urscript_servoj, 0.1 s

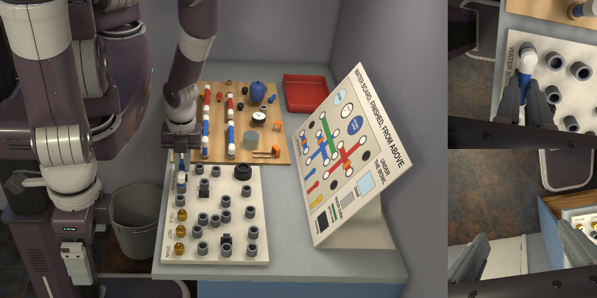R joints 80 3 34 137 -1 6 -80, 94 -381 247, 0 0 -100, 0 100 0, 94. L joints -46 50 33 117 0 -19 -44, 216 25 71, -1 0 -100, 100 -2 -1, 14. Torso joints 928. Base. Camera 278 -832 828, 4 77 -63, 100 -2 4
servoj([1.3977, 0.0469, 0.5985, 2.3894, -0.0098, 0.1067, -1.3880]) # right
rq_move(0) # right
servoj([-0.8057, 0.8670, 0.5709, 2.0411, -0.0059, -0.3312, -0.7758]) # left
rq_move(218) # left
set_torso([0.928])
set_base([0.000, 0.000, 0.0000])

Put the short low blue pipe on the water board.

servoj([-0.8070, 0.8854, 0.5748, 2.0253, -0.0039, -0.3382, -0.7773]) # left
rq_move(255) # left
set_base([0.000, 0.000, -0.0002])
